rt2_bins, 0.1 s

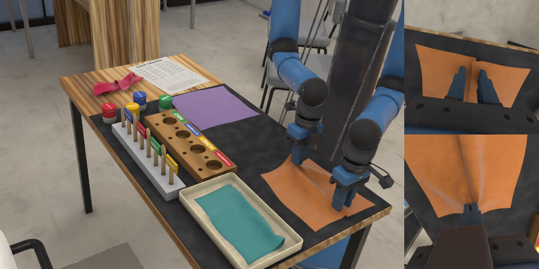R 345 107 53, 3 -1 -100, 98 -21 3, 2. L 380 283 26, 1 0 -100, 98 -21 1, 25. Base. Camera 1265 598 790, -60 -58 -56, -72 69 6

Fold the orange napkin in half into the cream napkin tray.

0 128 128 128 128 128 128 241 128 128 126 128 128 128 187 128 128 128
